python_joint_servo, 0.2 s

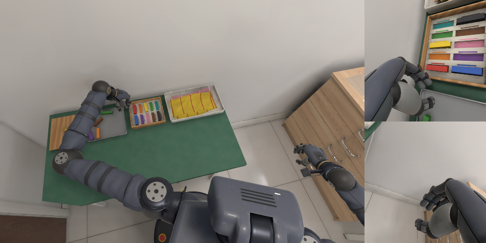R joints 86 91 -82 137 -115 54 -141, 442 -300 111, 17 4 -99, 95 25 17, 25, tips 15 27 125, 21 67 125, 4 67 125, -12 67 121, -28 69 109. L joints 75 91 -73 87 95 -69 -24, 448 579 65, -20 15 -97, -93 29 24, 21, tips 14 -29 124, 24 -65 126, 6 -65 125, -10 -40 66, -21 -39 60. Torso joints 527. Base. Camera 20 145 924, 46 11 -88, 30 -95 3
right.servo_j([1.498, 1.594, -1.426, 2.386, -2.002, 0.937, -2.454])
right.gripper.move(0.025)
right.move_thumb(0.015, 0.027, 0.125)
right.move_index(0.021, 0.067, 0.125)
right.move_middle(0.004, 0.067, 0.125)
right.move_ring(-0.012, 0.067, 0.121)
right.move_little(-0.028, 0.069, 0.109)
left.servo_j([1.313, 1.582, -1.280, 1.520, 1.658, -1.198, -0.421])
left.gripper.move(0.021)
left.move_thumb(0.014, -0.029, 0.124)
left.move_index(0.024, -0.065, 0.126)
left.move_middle(0.006, -0.065, 0.125)
left.move_ring(-0.010, -0.040, 0.066)
left.move_little(-0.021, -0.039, 0.060)
torso.move(0.527)
base.move(0.000, 0.000, 0.000)

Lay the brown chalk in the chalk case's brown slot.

right.move_thumb(0.015, 0.026, 0.124)
left.servo_j([1.296, 1.633, -1.283, 1.566, 1.608, -1.143, -0.255])
left.move_thumb(0.015, -0.029, 0.124)
left.move_index(0.023, -0.065, 0.126)
left.move_ring(-0.010, -0.040, 0.065)
